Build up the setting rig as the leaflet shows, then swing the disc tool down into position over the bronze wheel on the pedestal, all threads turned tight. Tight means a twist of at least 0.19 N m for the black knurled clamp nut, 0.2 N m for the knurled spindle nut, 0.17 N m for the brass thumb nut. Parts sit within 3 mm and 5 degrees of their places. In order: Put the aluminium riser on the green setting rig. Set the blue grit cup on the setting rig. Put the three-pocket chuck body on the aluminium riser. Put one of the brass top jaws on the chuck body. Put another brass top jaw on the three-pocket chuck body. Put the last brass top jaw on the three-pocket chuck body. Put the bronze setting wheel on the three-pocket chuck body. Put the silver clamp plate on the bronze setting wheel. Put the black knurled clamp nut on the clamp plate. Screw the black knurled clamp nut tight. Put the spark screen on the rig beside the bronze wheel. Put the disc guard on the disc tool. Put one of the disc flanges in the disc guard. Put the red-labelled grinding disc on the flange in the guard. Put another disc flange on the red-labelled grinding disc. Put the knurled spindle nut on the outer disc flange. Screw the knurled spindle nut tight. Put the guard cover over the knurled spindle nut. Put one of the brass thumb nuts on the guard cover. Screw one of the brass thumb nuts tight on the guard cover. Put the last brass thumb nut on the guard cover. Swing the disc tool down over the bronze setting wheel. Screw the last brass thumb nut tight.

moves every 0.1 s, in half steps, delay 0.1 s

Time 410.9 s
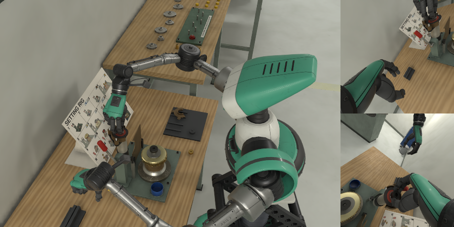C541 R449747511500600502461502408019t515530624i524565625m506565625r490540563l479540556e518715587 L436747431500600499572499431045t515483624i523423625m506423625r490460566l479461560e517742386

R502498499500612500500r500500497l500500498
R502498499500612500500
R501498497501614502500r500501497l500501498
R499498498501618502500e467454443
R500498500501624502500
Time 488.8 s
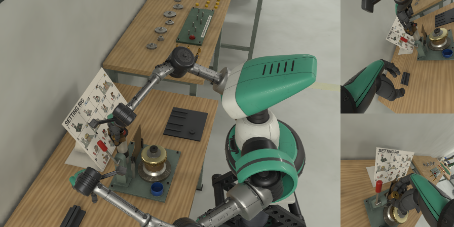C541 R446746500498600501463499593018t514530624i523564625m506563625r490543556l478542551e507693544 L435747431500600500544500410040t515480625i524426626m507425625r490460566l479461560e513739390

R500500500501474497500t499499500m500501500
R501502502499426498500t500499500i500502500m500502500e516484565
R504500502499392498500t500499500i500502500
R504500502500384500500i500501500e531496607
R503498501500382500500i500499500
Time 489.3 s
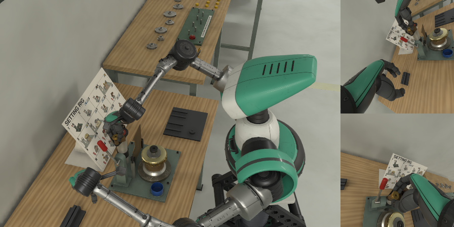C541 R446747500499600501423499564023t514527624i523566625m506565626r490542556l478542551e509691554 L435747431500600500544500410040t515480625i524426626m507425625r490460566l479461560e513739390

R503500501500382500500i500498500e533524603
R503500501500382500500
R503500501500382500500
R501500502499384498500e518550561
R498500501497388499500
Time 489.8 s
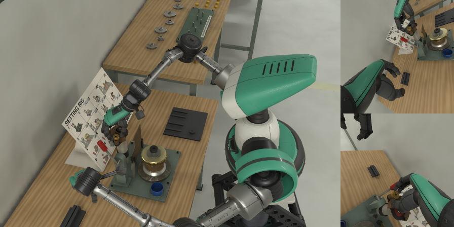C541 R447747500500600502409501459023t514528624i524566625m506566626r490542556l478542551e517700580 L435747431500600500544500410040t515480625i524426626m507425625r490460566l479461560e513739390

R498498501497390499500i500498499m500500499
R500500500497392499500e477568497
R500500500497390499500i500498499
R498502501499388498500
R498500501499384498500t501505500i500503501m501497501r500498510l501497509
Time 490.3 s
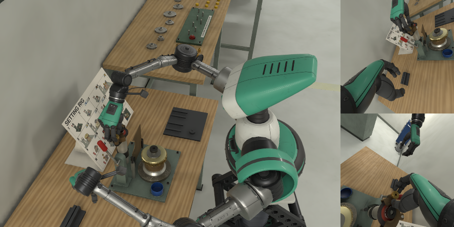C541 R446747500499600502481501402022t514528624i524565624m506566625r490542556l478542551e511714576 L435747431500600500544500410040t515480625i524426626m507425625r490460566l479461560e513739390

R500500500500382500500m501496500
R502500499500396500500t501501500m501500500
R503500498500436500500t501504499i500498500m500499499r500501501l500500501e475492427
R503500501502490499500t501510497i499495499m500496498r500500497l500500498 L503498501
R503498501502552499500t501512496i499495499l501500497
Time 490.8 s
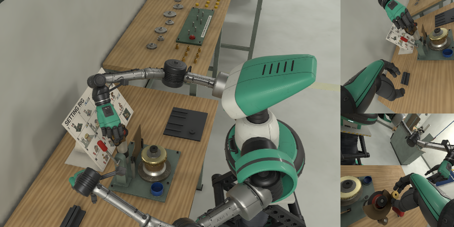C541 R446747500499600501545501411020t515530624i524565625m506565625r490540565l479539559e503716558 L435747431500600500544500410040t515480625i524426626m507425625r490460566l479461560e513739390

R503498501500596500500t501507498i500499500m500498499r500500497e539496602
R503498501498614501500t501507498i500498500m500497499r500500497l501501497
R503498501498616501500t502508498i500497499m500496498r500500497
R503498498498614501500t502509498i499496499m499494498r500500497l500500498
R502498499498610501500t502511497i499495498r500500497l500500498e537456541
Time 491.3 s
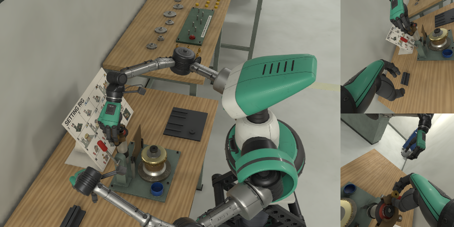C541 R446748501500600502467502406019t515531624i524565625m507565625r490540560l479540555e511714577 L436747431500600500544500410040t515480625i524426626m507425625r490460566l479461560e513739390

R502496499498608501500l500500498
R501496497498608501500t502513497i499494499m500493498r500501498l500501498
R501496497498612501500i499494499e501444474
R501496497499616503500l500501499
R499498498501618502500t502513496r499501499l500501499
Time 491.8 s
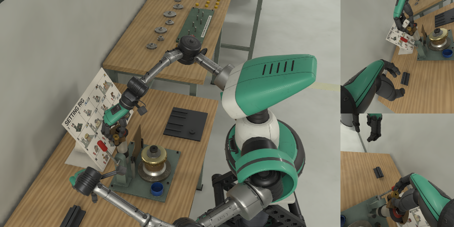C541 R447747500500600500402500482018t515532624i523565625m506564625r491541557l479541552e516700577 L436747431500600500544500410040t515480625i524426626m507425625r490460566l479461560e513739390

R499498498501618502500e467462410
R497498499502618499500
R497496499502618499500r500502499e466480388
R497498499502620499500
R498496501503614501500t501511497i500496499m500496498
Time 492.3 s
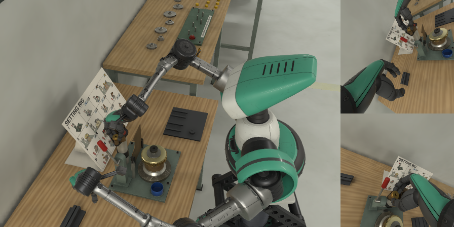C541 R446747500499600499426500568018t515531624i523564625m506564625r490542556l478541551e510694559 L436747431500600500544500410040t515480625i524426626m507425625r490460566l479461560e513739390

R500496500502580499500t501504499i500499500m500498500r500499500e484508424
R500498500502536499500t501500500i500501500m500501500
R501498502500474500500t501499500i500502500m500501500
R501498502500420500500t501499500i500502500m500502500
R502498503500390500500t500498500i500503500m500502500e526488598
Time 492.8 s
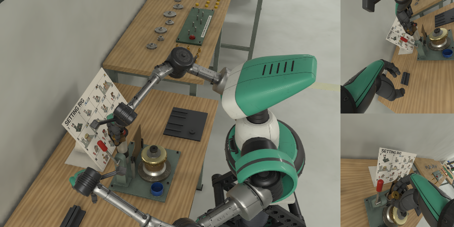C541 R446747500499600500451499587021t515529625i524566625m506565625r490542556l478541551e506695546 L435747431500600500544500410040t515480625i524426626m507425625r490460566l479461560e513739390

R502498503501382502500i500501500
R503498501500380500500i500499500
R503498501500380500500i500499500e533528599
R501500502500382500500t500499500r500499502l500499501
R501500502498382501500r500499504l501497503
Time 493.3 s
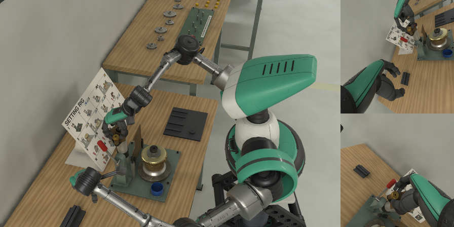C541 R446747500500600501400500503024t515527625i524566625m506567625r490542556l478541551e513696571 L436747431500600500544500410040t515480625i524426626m507425625r490460566l479461560e513739390

R500500500498386501500l500498505e515548551
R498500501498390501500r500499506l500500504
R498498501498392501500l500500502
R498500501498392501500i500501500r500500504l501500502e475562489
R498500501499390498500r500500502l501499502
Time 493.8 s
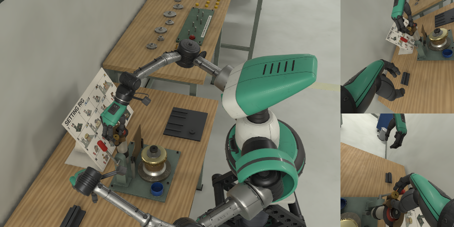C541 R447747500499600502441501420025t515527625i524567625m506567625r490540563l478539556e516708582 L436747431500600500544500410040t515480625i524426626m507425625r490460566l479461560e513739390

R498502501499386498500r500500502
R498500501499382498500t500505500i500495500m500495500l500500502
R499502498500382500500i500495500
R501500497499404498500t500502500i500499500m500499500
R502500499502444499500t500503499i499499499m500499499
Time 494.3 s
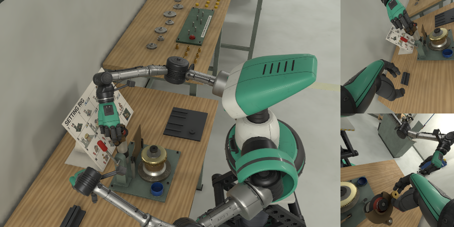C541 R446747500498600501535501406020t515530625i524565626m506564626r490540566l479539559e505717565 L435747431500600500544500410040t515480625i524426626m507425625r490460566l479461560e513739390

R503500501502502499500t501510497i499497499m500497498r500500498l500501498e501494502
R501498502502562499500t501514495i499494498m500494497r500500497l501500497e527496572
R502498503500602500500m500495498l501501497
R503498501498618501500t502513496i499493498m500494498r500500497l501501498
R504498500498618501500m500493498r500500497l501500498e552476588
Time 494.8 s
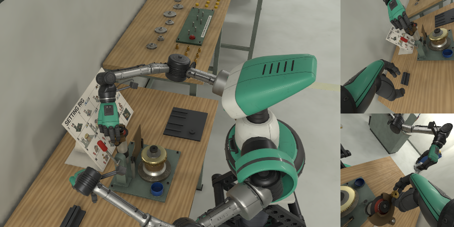C541 R446748501499600502503502400018t514532624i524565625m506565625r490540563l479540556e506716568 L435747431500600500544500410040t515480625i524426626m507425625r490460566l479461560e513739390

R503496498498612501500l500500498
R502496499498610501500r500500497l500500498
R501496497498608501500
R501496497498608501500r500501497l500501498
R501496497498612501500e498446471
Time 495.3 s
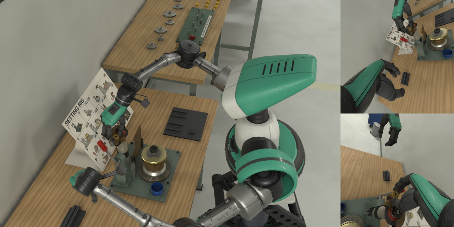C541 R446747501501600501414501449018t515531624i523565625m506564625r491540559l479540553e516707581 L436747431500600500544500410040t515480625i524426626m507425625r490460566l479461560e513739390

R501496497499616503500
R501496497501618502500r499501499l500501499
R499496498501620502500
R497496499500620500500e464472396
R497496499502620499500r500501499l500500499
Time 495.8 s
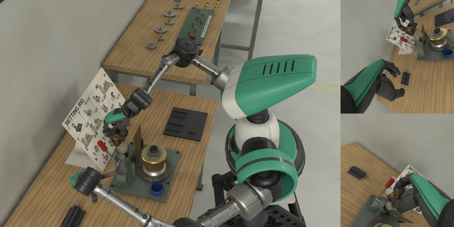C541 R446747500499600500407500537018t515531624i523564625m506563625r490541557l478542552e512698569 L436747431500600500544500410040t515480625i524426626m507425625r490460566l479461560e513739390

R499496498502618499500e476480385
R499496498503608501500e484486392
R500494500503568501500
R500496500502528499500
R501496502500506500500
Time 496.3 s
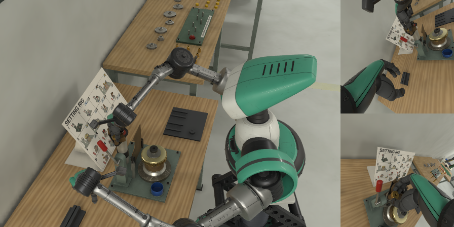C541 R446747500499600501462499593018t514530624i523564625m506563625r490542556l478542551e506695545 L435747431500600500544500410040t515480625i524426626m507425625r490460566l479461560e513739390

R501496502i500496499m500495498r500501500
Rt503514496i500495499
hold
R500496500500502500500t501507498i499498499m500497499
R500498500500506500500t500499500i499500500m500499500r500499500
R500498500500478500500t500499500i499501500m500501500
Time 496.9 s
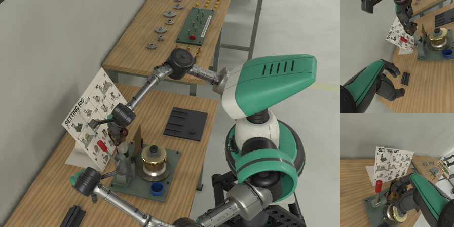C541 R446747500499600501464499593019t514530624i524564625m506564625r490543556l478542551e506695544 L435747431500600500544500410040t515480625i524426626m507425625r490460566l479461560e513739390

R500500500500430500500t500498500i500502500m500502500e515484558
R501500502500396500500i500502500
R504498502500384500500
R504498502500382500500i500499500e532512608
R503500501500382500500t500499500i500499500m500501500r500500502l500499501
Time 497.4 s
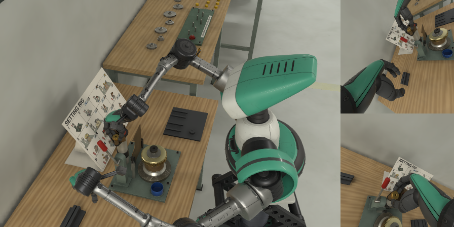C541 R446747500499600501413499548023t514528624i523567625m506566625r490542556l478542551e510694559 L436747431500600500544500410040t515480625i524426626m507425625r490460566l479461560e513739390

R502500499500382500500t501499500i501500500r500500504l500499503e534532591
R500502500500382500500i500501500m500501500r500499503
R501500502498384501500
R499498503497388499500r500500502l500500502e508550539
R499500503497392499500r500500502
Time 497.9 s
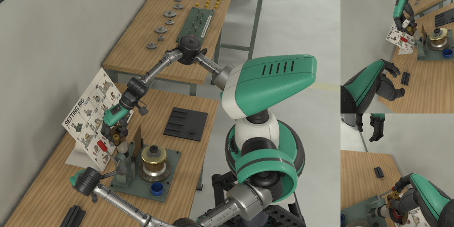C541 R447747500499600502413500451025t515527624i523567625m506567625r490541560l478541554e516702580 L435747431500600500544500410040t515480625i524426626m507425625r490460566l479461560e513739390

R497498499497392499500e477560492
R498502501499392498500r500500502l501500502
R500502500499388498500
R500500500499384498500t500503500i500497500m500496500r500499504l501499504
R499502498499382498500t500503500i500496500m500495500
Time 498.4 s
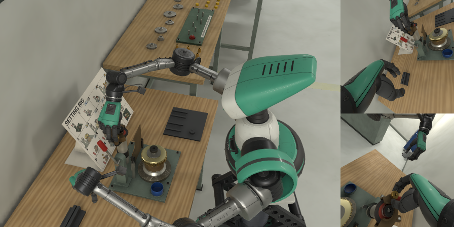C541 R446747501499600502499502400023t515528624i523567625m506566626r490541563l479540557e508716572 L435747431500600500544500410040t515480625i524426626m507425625r490460566l479461560e513739390

R501502497499394498500t500503500i500501500m500499500
R502500499500430500500t500503500i500501500e472492419
R503500501500482500500i500498500m500497499
R503498501502546499500t500508498i500494499m500494498r500501498l500500498
R504500502502594499500t501513496i499492498m500492497r500500497e535500598
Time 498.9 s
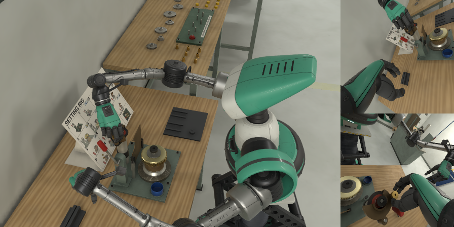C541 R446747500499600501537501407019t514529624i524564625m506564625r490540565l479539559e504717561 L435747431500600500544500410040t515480625i524426626m507425625r490460566l479461560e513739390

R504498502500614500500t502514496l501500497
R503498501498618501500i499493498m499492497r500500497e554480596
R503498501498614501500t503513496m499491497r500500497l501501498
R503498498498610501500l500500498
R503498498498608501500r500500497l500500498e527454524
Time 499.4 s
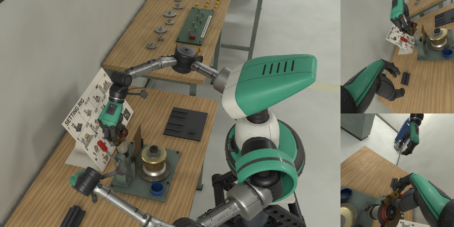C541 R446748500500600502444502417017t514531624i524564625m506563625r491540561l479540555e514712581 L436747431500600500544500410040t515480625i524426626m507425625r490460566l479461560e513739390

R503498498498610501500
R503498498498612501500t503513496r500501497l500501498
R501498497499616503500e490448458
R501498497501618502500
R501496497501620502500r499501499l500501498
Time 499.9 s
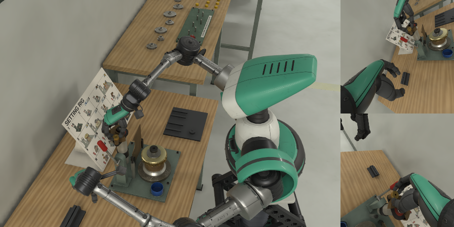C541 R446747500500600500400500490017t515531624i524564625m506562625r491541558l479541553e515702578 L436747431500600500544500410040t515480625i524426626m507425625r490460566l479461560e513739390

R499496498500620500500e466466400
R499498498501620502500
R499498498501618502500m500494497r500501499
R499498498502616499500e481490389
R499498498502582499500
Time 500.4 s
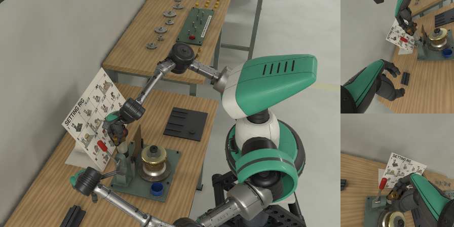C541 R446747500500600500448500585017t515530624i524563625m506562625r490542556l478542551e507696549 L436747431500600500544500410040t515480625i524426626m507425625r490460566l479461560e513739390

R499496498503540501500
R500498500501510502500
hold
hold
R500498500500504500500t502509498i499496499m500496499
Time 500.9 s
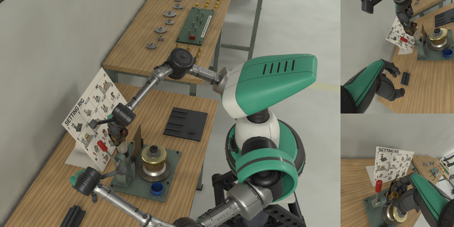C541 R446747500499600501463499593017t514530624i524563625m506562625r490542556l478542551e506695544 L436747431500600500544500410040t515480625i524426626m507425625r490460566l479461560e513739390

R500498500500500500500t500501500i500499500m500499500
R500498500500460500500t500499500i500501500m500501500e510488534
R500498500500414500500t500499500i500502500m500501500
R503498501500388500500t500498500i500502500m500502500e527488600
R503498501500384500500i500502500
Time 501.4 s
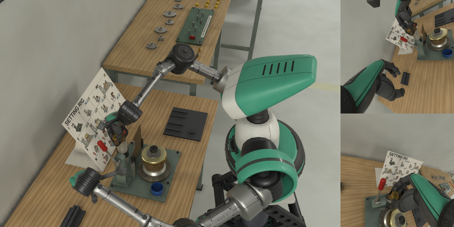C541 R446747500500600501425499566022t514528624i524565625m506565626r490542556l478542551e509693556 L435747431500600500544500410040t515480625i524426626m507425625r490460566l479461560e513739390

R503498501500384500500m500501499e534512605
R503502501500382500500r500500501l500500501
R501500502498382501500m500501500r500499502
R499500503497384499500e524546571
R499500503497388499500l500499501
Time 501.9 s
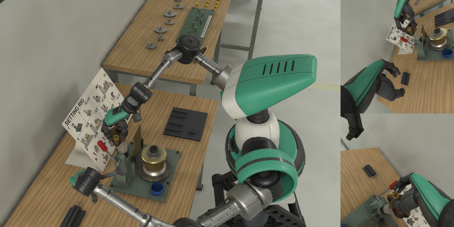C541 R447747500500600502404500471024t514527624i524567625m506567625r490541558l478542552e516700578 L435747431500600500544500410040t515480625i524426626m507425625r490460566l479461560e513739390

R498498501498390501500r500500502l501498502
R498500501498392501500t501499500l501499504
R498500501499392498500r500500502l501499504e473562485
R498500501499390498500i500501500r500500502l500499504
R499502498499386498500i499500500r500499506l500499504
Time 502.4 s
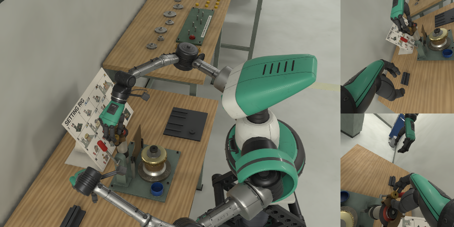C541 R446747500499600502468501405025t515527624i524567625m506567625r490541561l479539556e512714578 L436747431500600500544500410040t515480625i524426626m507425625r490460566l479461560e513739390

R499502498499384498500t500504500i500495500m501495500
R499502498501382497500i500495500
R502500499501408497500t500504500i500498500m500495500e463494399
R503500498501448497500t500499500i499498499m500499499
R504498502500510500500t500505499i499497499m500498499r500500499
